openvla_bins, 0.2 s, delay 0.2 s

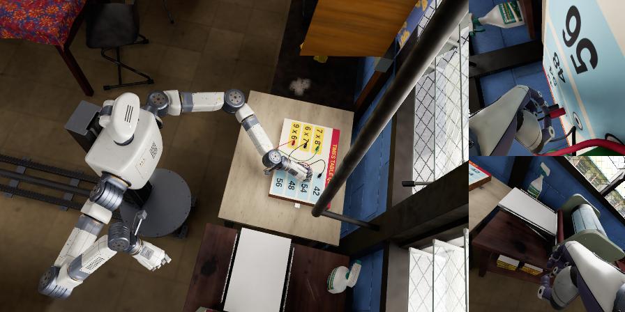R -283 375 1343, -3 40 92, 89 43 -16, 6, tips 17 32 107, 18 63 108, 6 43 74, -10 40 66, -21 39 60. L 364 72 1724, 79 -18 59, -45 -82 36, 0, tips 18 -37 106, 21 -53 108, 7 -45 63, -10 -43 56, -22 -42 51. Base. Camera 1682, 3 -40 -92

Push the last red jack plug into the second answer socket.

128 128 128 128 128 128 18 128 128 128 128 128 128 128 128 128 128 128 128 128 128 128 128 125 122 128 128 128 1 128 128 128 128 128 128 128 128 128 128 128 128 128 128 128 128 128 128
